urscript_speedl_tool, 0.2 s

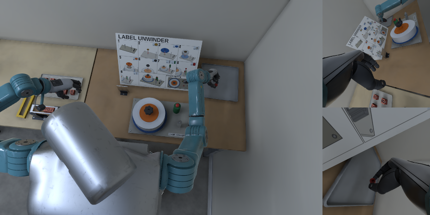R 307 1025 485, 51 81 -29, 49 0 87, 6, tips 16 32 124, 15 60 126, 7 44 67. L -409 874 363, 0 100 1, -81 0 -59, 43, tips 15 -18 124, 21 -76 126, 4 -75 126. Base. Camera 1077, 0 95 32, 100 0 0

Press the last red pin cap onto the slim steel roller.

speedl(in_tool([0.036, -0.038, 0.051, -0.23, -0.53, -0.26]), a=5) # right
rq_move(255) # right
set_thumb([0.000, 0.000, 0.000]) # right
set_index([0.000, 0.000, 0.000]) # right
set_middle([0.000, 0.000, 0.000]) # right
speedl(in_tool([0.000, 0.000, 0.000, 0.00, 0.00, 0.00]), a=5) # left
rq_move(143) # left
set_thumb([0.000, 0.000, 0.000]) # left
set_index([0.000, 0.000, 0.000]) # left
set_middle([0.000, 0.000, 0.000]) # left
set_base([0.000, 0.000, 0.00])
